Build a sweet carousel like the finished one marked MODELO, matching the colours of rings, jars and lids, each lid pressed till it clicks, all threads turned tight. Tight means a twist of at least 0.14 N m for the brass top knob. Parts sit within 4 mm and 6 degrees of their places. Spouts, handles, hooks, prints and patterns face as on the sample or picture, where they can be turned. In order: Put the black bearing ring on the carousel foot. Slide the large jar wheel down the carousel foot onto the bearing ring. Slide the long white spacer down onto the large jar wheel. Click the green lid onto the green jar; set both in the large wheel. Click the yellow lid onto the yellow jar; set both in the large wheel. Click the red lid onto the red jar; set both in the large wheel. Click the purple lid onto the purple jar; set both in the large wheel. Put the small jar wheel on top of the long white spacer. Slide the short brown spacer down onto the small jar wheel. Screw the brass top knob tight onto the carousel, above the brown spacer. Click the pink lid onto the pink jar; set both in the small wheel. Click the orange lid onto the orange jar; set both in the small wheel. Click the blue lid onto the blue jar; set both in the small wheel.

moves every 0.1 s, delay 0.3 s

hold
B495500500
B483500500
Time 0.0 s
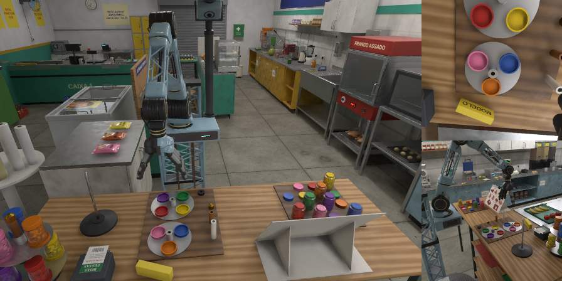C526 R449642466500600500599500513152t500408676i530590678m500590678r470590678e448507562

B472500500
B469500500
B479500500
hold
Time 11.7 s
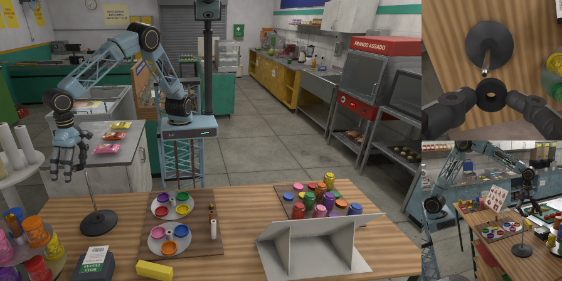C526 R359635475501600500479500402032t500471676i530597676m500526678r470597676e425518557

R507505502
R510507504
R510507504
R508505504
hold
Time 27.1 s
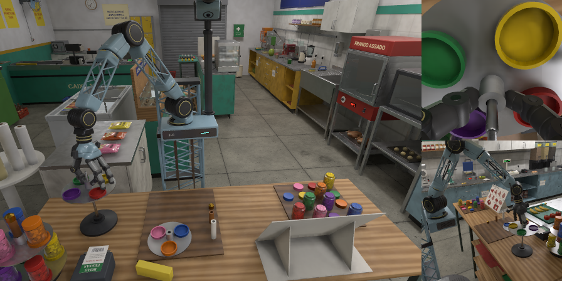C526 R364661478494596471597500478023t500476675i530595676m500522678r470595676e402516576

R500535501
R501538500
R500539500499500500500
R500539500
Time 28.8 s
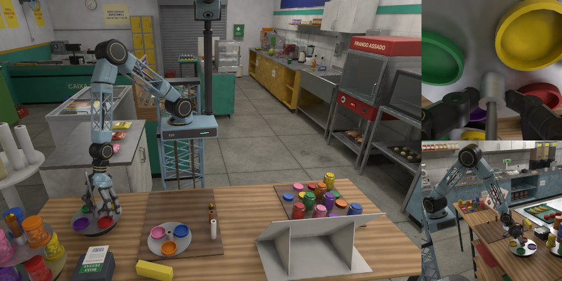C526 R363700478490589455597500478023t500476675i530595676m500522678r470595676e384536561

R501492505t500500499m500500499
R503484508t500499499m500500499
R510475514501500500500t500496500m500504500
R520470518502501500500t500491500i500514493m500508500r500514493
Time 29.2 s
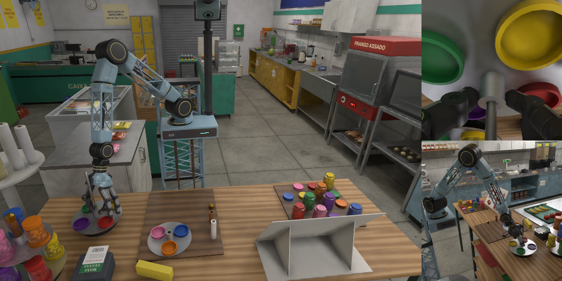C526 R364699479490589455597500478028t500474676i530595676m500525678r470595676e385535562

R535471518503502499500t500493500i500517491r500517491
R548477516504502499500t500495501i500517490r500517490
R549486509505502499500i500516489r500516489
R543492502505502499500i500514490r500514490
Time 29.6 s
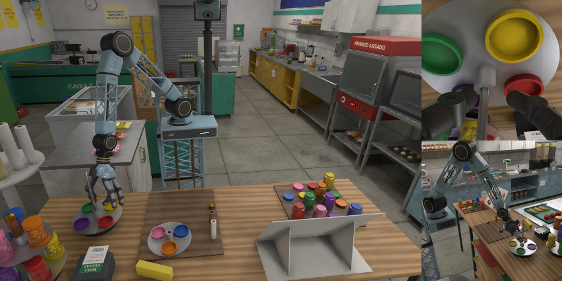C526 R371688485490590457597500476039t500468675i530605671m500531678r470605671e394524568

R537495497505502499500t500499500i500511492r500511492
R535496497504502499500i500506495r500506495
R536495495504502499500
R536496493505502499500
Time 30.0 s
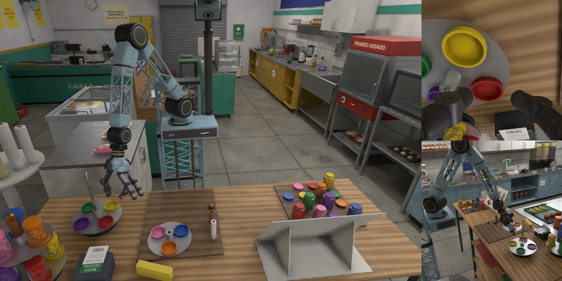C526 R387684488490592462597500474043t500466676i530621660m500533678r470621660e409518566

R535496491505502499500i500502498r500502498
R537497490505502498500e532498491
R543495487505503498500e530499492
R548495484506503498500i500503497r500503497e528501492
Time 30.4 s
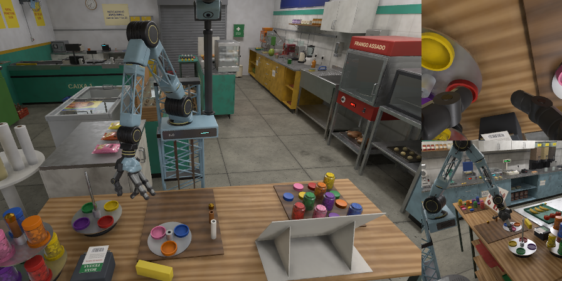C526 R402682485490594467596500471044t500465676i530623659m500533678r470623659e424516561

R555495481506503499500e530502490
R560495479507504498500e532504488
R564493478508504498500e533506487
R566493477508504497500e530508486
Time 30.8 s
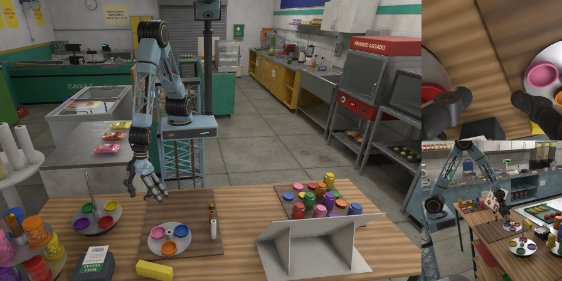C526 R422680479491597476594500467044t500465676i530622659m500533678r470622659e440516556

R566493478507504497500
R565493478507504496500
R565493479507504496500
R566493478507504496500
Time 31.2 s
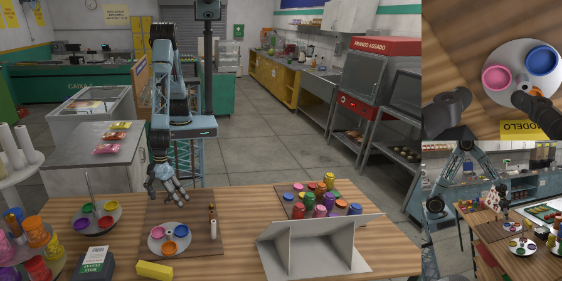C526 R445678471493599485593501462044t500465676i530622659m500533678r470622659e450518553

R566492479507503497500
R565492480506503497500
R560492482504502498500
R552493484502501498500
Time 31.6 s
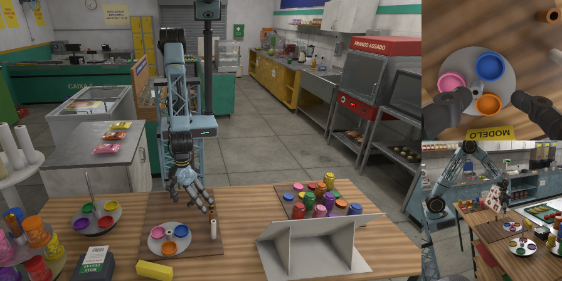C526 R475675461498600496590501456044t500465676i530622659m500533678r470622659e462524544

R540495488
R528497492
R515498495
hold
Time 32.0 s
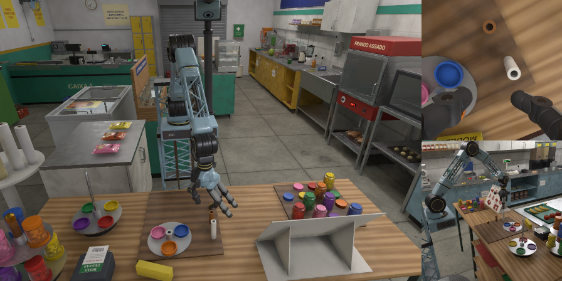C526 R497672455499600501589501455044t500465676i530622659m500533678r470622659e471530540

R500500500500501500500
hold
hold
R500506499500502500500t500502500i500502498m500498500r500502498
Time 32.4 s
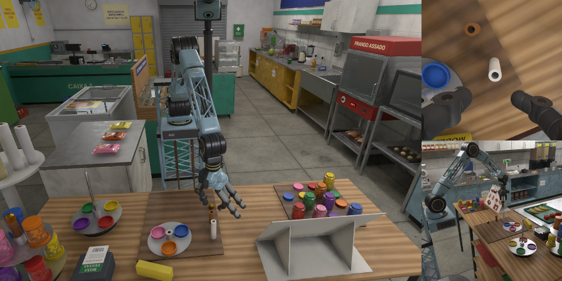C526 R501671453500600501589500455044t500465676i530622659m500533678r470622659e473531539

R500513498500506500500t500503499m500495499
R502524497500510500500t500501500m500499500
R502532496500511500500t500503499m500496499
R502538497500509500500t500500501i500505496m500501500r500504496
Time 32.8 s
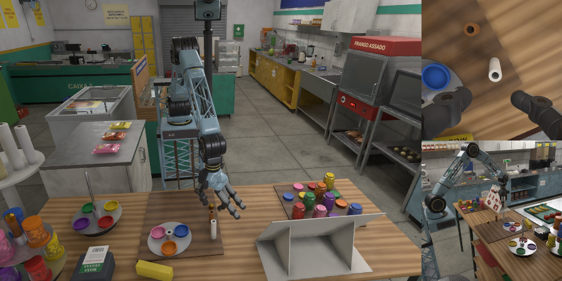C526 R501674453500600501587501451042t500466676i530622660m500531678r470622660e473532538

R501540498500506500500
R501534499499503500500i500503497r500505496
R500525500r500503497
R499515501r500504497
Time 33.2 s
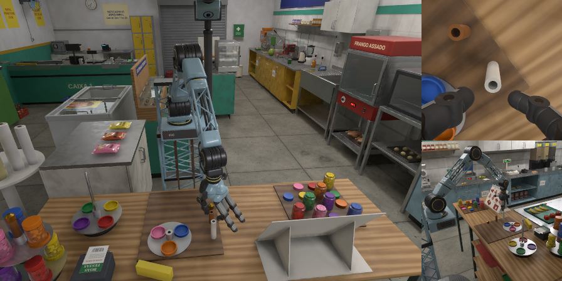C526 R502686452500600501581501441039t500467676i530623659m500529677r470621660e476537533

R499509501r500501499
hold
hold
Rr500501499
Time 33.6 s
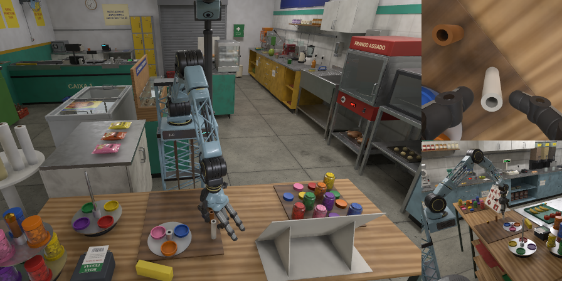C526 R502696452500600501580501440040t500467676i530625657m500530678r470626656e478544528

R500500500
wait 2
R500500500t500503500m500499501
R500501500t500506500m500496501
hold
Rt500506500m500495500
Rt500506500m500494500
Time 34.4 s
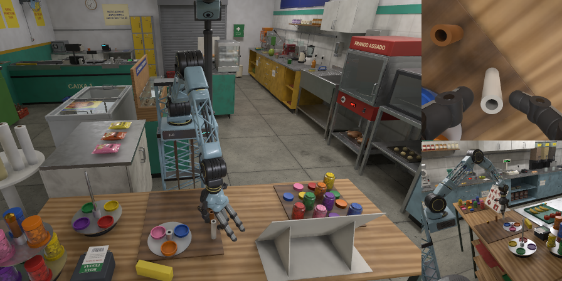C526 R502696452500600500580501440040t500467676i530625657m500531678r470623659e478544528

Rt500506500m500494500
Rt500506500m500494500
Rt500506500m500494500
Rt500503499m500496499r500502498
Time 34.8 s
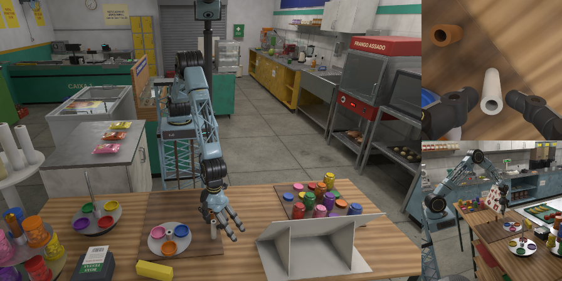C526 R502696452500600500580501440028t500474676i530625657m500525678r470623659e478544528

R500499500t500507497i500496504m500489496r500499500
R500492500t500511495i500493506m500482492r500495504
R499483500t500513495i500493506m500480492r500492506
R496471501t500513495i500492506m500479492r500493505e497484513
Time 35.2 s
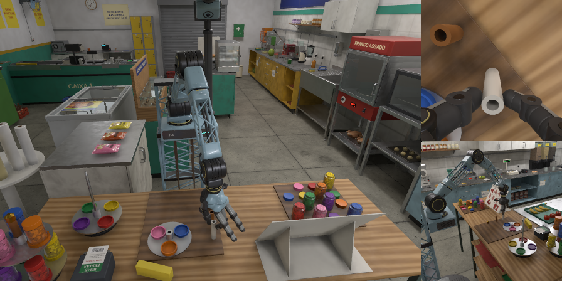C526 R502696452500600500580501440020t500478676i530624657m500521679r470622660e478544528

R490464502i500492506m500480492r500495503e493480517
R476459503i500492506r500499501e484475520
R460459506i500492505r500501499e475473521
R447462508i500492505e470472521
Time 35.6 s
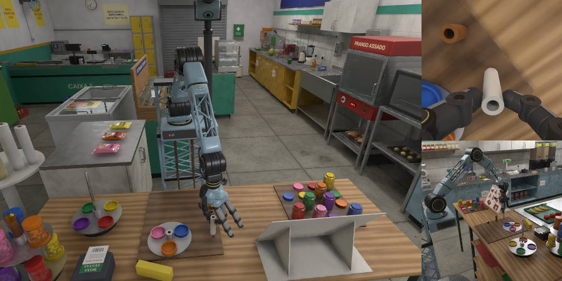C526 R501688452500600500580500440018t500479676i530616664m500520678r470609670e478540531

R442466510i500492505e468475521
R439470510i500492505r500503498e468478521
R437472510e470481521
R437472511
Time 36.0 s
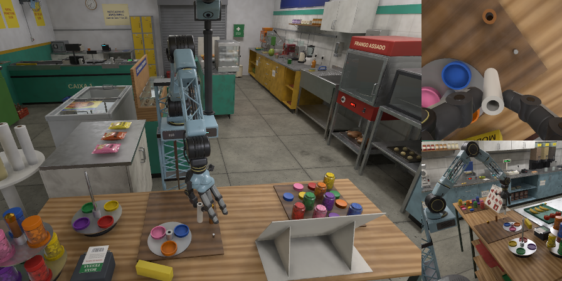C526 R485673454500600500580500440018t500479676i530607670m500520678r470604673e469529539

R438472511
R438472511
R437472511
R437472511
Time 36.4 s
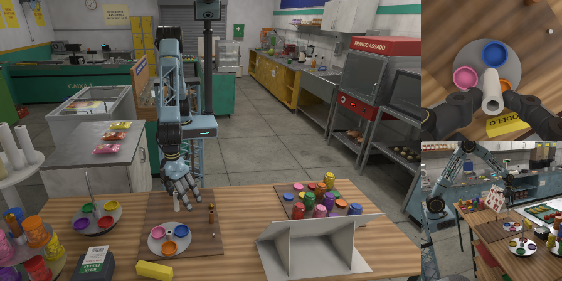C526 R456660460500600500580500440018t500479676i530600674m500520678r470604673e453519551

R438473512
R437473511
R437474512501501500500
R436474511
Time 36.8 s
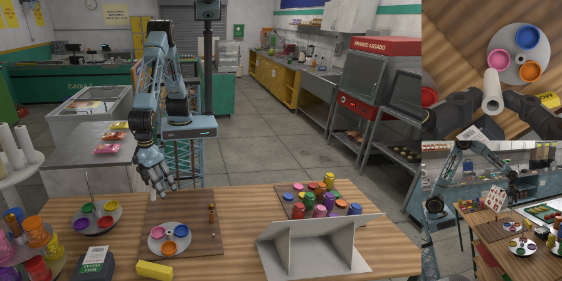C526 R434650464500600500580500440018t500479676i530600675m500520678r470605672e446515557

R437474512
R437474512
R437474511
R436476511
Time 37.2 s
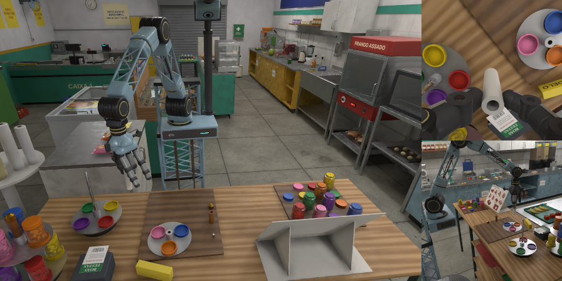C526 R405638469501600501579500439018t500479676i530600675m500520678r470605672e435512565

R437477511
R444478510
R452481509
R465486506
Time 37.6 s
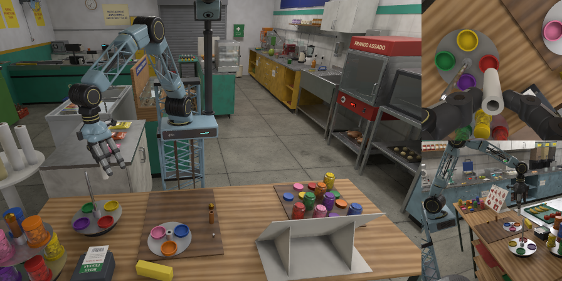C526 R383629474500600501579500439018t500479676i530600675m500520678r470605672e430511568

R477492504
R489496502
hold
hold
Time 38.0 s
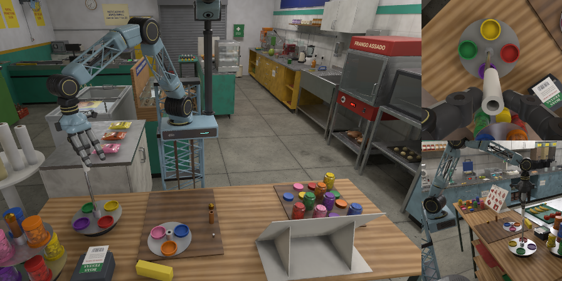C526 R364621477501600501579500439018t500479676i530600675m500520678r470605672e422513568

hold
hold
hold
R501500500
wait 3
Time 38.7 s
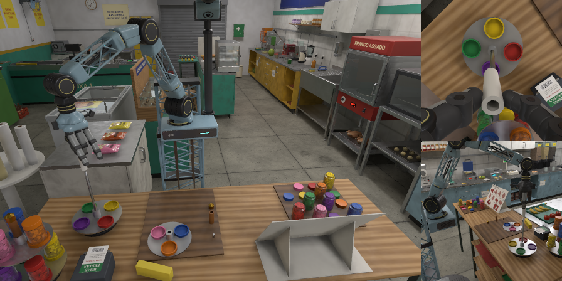C526 R363621477500600501579501439018t500479676i530600675m500520678r470605672e422513568

R500501499
R501503499
R501505499
R501506500
R500506500
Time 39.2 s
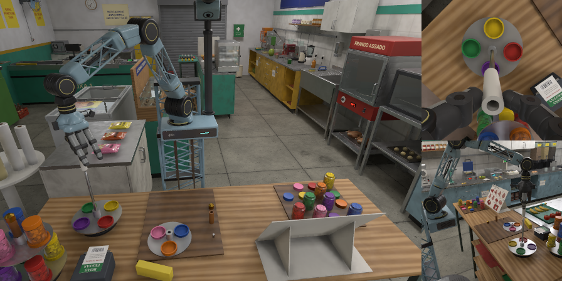C526 R364622477500600501579501439018t500479676i530600675m500520678r470605672e422513568

R500506500
R500506500
R500506501
R500506501
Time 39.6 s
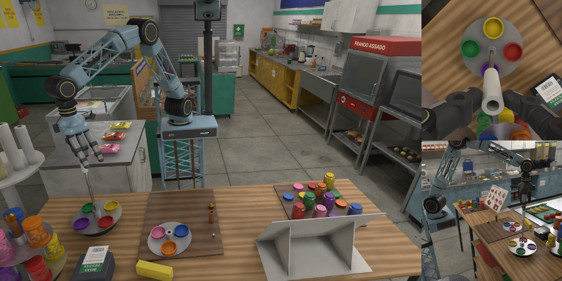C526 R364624477500600501579501439018t500479676i530600675m500520678r470605672e422513567

R500506500
R500505500
R500503500
hold
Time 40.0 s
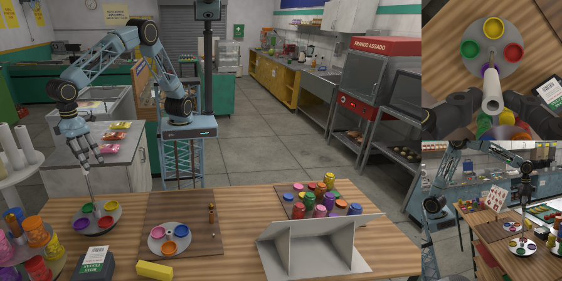C526 R364627477500600501579501439018t500479676i530600675m500520678r470605672e422514567

hold
R500508500
R499517500t500511496i500499500m500482493
R499529501t500510497m500483494
R499536501i500499500
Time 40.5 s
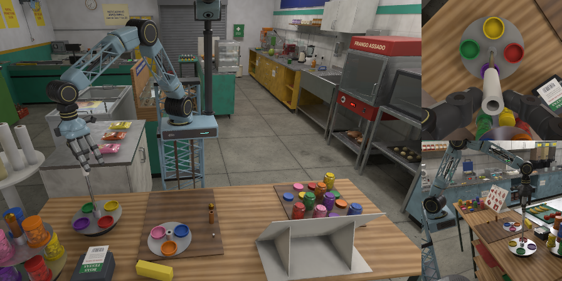C526 R364628477500600501579501439018t500479676i530600675m500520678r470605672e421514566

R500539501499500500500t500509497i500497501m500484494
R500537500498500501500
R501534502494500505500i500497501
R501531502488500509500
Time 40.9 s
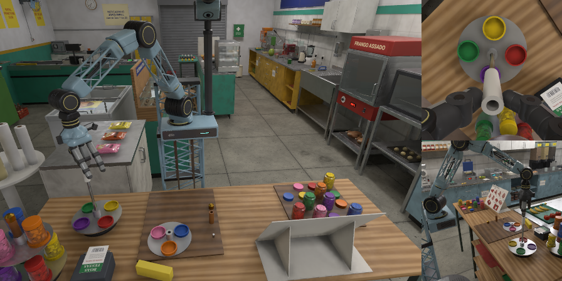C526 R363640477500600501579500439018t500479676i530599675m500520678r470605672e418517562

R502529503484500512500m500485495
R502528503482499513500i500499500
R503529502482499513500
R503529502482500513500t500509497
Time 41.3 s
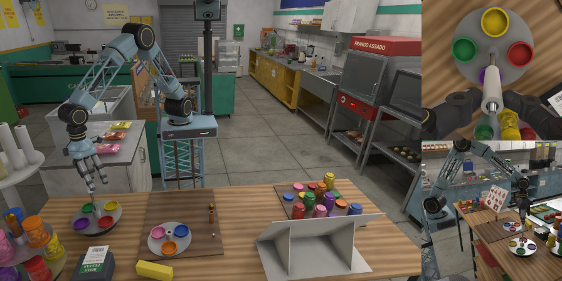C526 R363654477492599491579500439018t500479676i530595676m500520678r470605672e420516563

R502529503486500510500
R502529502491500507500
R500526500
R500523499
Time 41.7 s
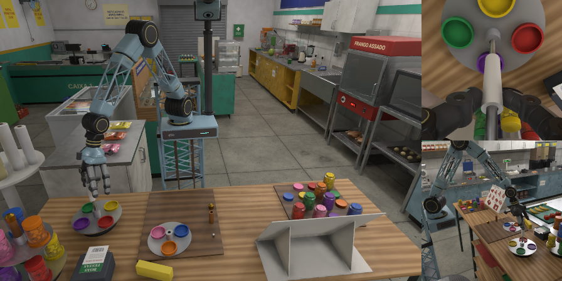C526 R364666478475591468579500439018t500479676i530594676m500520678r470605672e423516562

R500518500
R500513501
hold
R500502500
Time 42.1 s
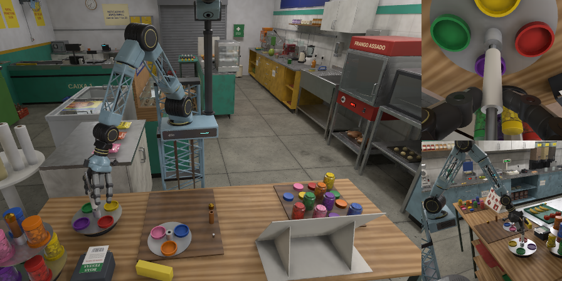C526 R364676478472589463579500439018t500479676i530594676m500520678r470605672e422520556

hold
hold
hold
R501500500t500506498m500490497r500502499
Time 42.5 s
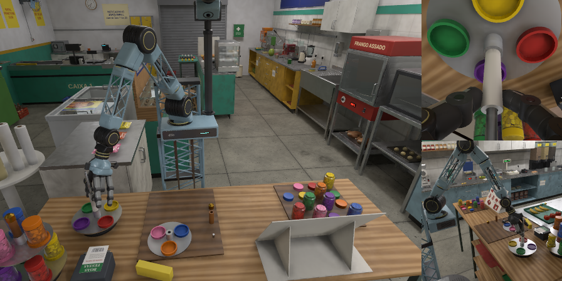C526 R364678478472589463579500439018t500479676i530594676m500520678r470605672e421521555

Rt500501499m500498499r500501500
R501499501t500499500m500501500
R501498501
R503492504t500499500m500501500
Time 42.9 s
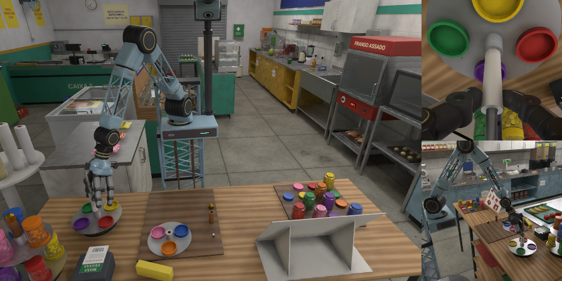C526 R364678478472589463579500439018t500479676i530594676m500520678r470606672e421520555

R507485506t500499500
R518479510t500496500i500502499m500503500r500502499
R530480513t500492500i500513493m500506500r500509494
R538484512t500490500i500517491m500510500r500512492
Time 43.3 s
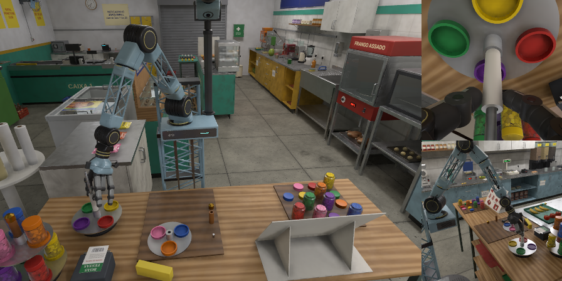C526 R365676479472589463579500439021t500477676i530594676m500522678r470605672e422520556

R539488511t500488500i500521488m500511500r500508494
R538491510t500488500i500515491m500512500r500511491
R537492509t500487500i500512491m500512500
R535493508t500489500i500508493m500510500r500510492
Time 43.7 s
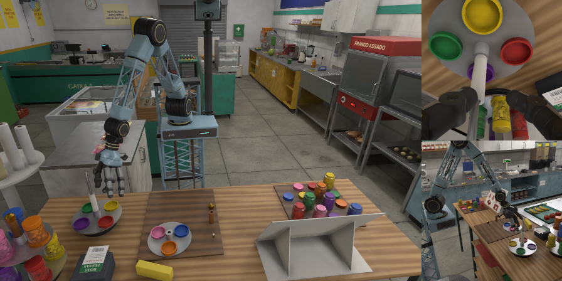C526 R377669483472588463579500439035t500470676i530607670m500529679r470613667e432513563

R534495508i500506495r500509492
R532496507r500505496
R533496507r500504496e526495510
R532496507e525496510
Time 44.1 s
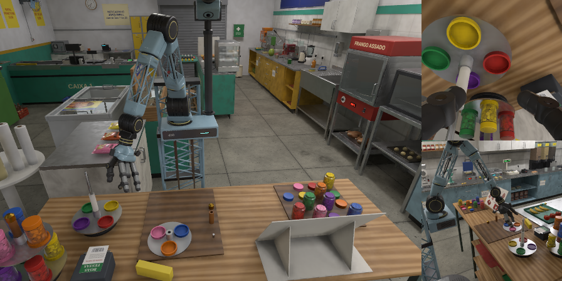C526 R393665487472588463579500439063t500456676i530623659m500542679r470621660e449509568

R534496507r500502498e527496512
R536495507r500501499e529496513
R533496507e526497512
R532496506e525497513
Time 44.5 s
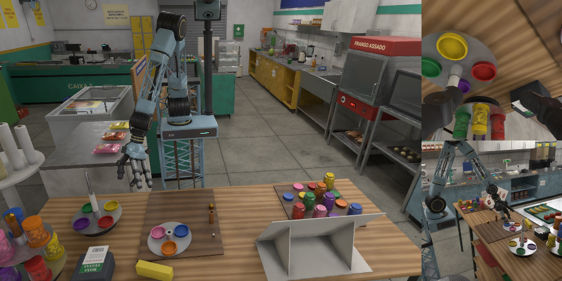C526 R406664490472589463579500439066t500454676i530624657m500543679r470624657e459507572

R533497507e523498514
R534497507e522498515
R534497507e520498515
R537496507e518497517
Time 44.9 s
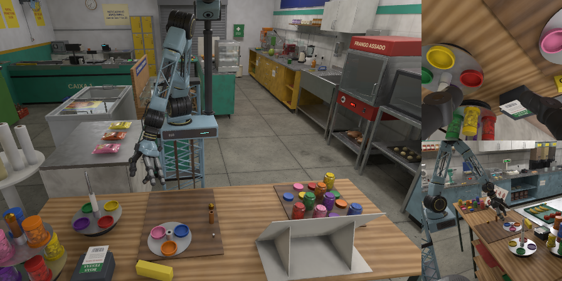C526 R420662493472589463579499439066t500454676i530624657m500543679r470625657e470506577

R542496509e515496519
R546496509e511496520
R554496510501501500500e506495520
R562495511502503499500e504495520
